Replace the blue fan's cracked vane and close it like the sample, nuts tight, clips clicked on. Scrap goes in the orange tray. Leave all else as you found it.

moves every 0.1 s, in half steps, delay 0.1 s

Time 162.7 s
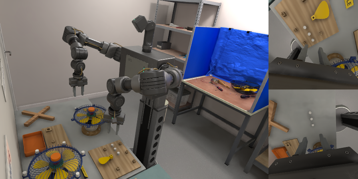C524 R419645525500600500583500556056e394552573 L486660453499600500405499531036e526561416

R580482395500500500500e551482381 L500444487500582497500
R583496392e557494380 L500454487500568500500
R583504395e562504383 L500472493502542501500
R582510399e566508392 L501488498
R564526420
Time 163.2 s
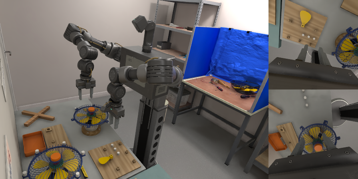C524 R440641499500600500583500556060e409550543 L486649450500600500437500577036e530554417

R544542443
R521544473
R506536492
R499522502
R499510502500500500460
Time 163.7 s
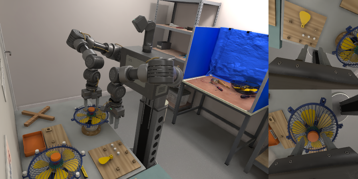C524 R448651489500600500583500556060e414557534 L486649450500600500436500577036e530554417

R500504500500500500460
R500502500500500500460
R500500500500500500460
R499498502500500500490
R499498502500500500490
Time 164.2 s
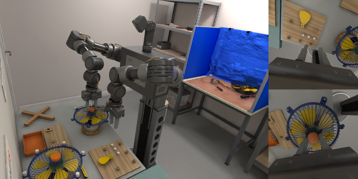C524 R448651489500600500583500556038e413557534 L486649450500600500436500577036e530554417

R500500500500500500490
hold
hold
hold
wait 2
R500490500
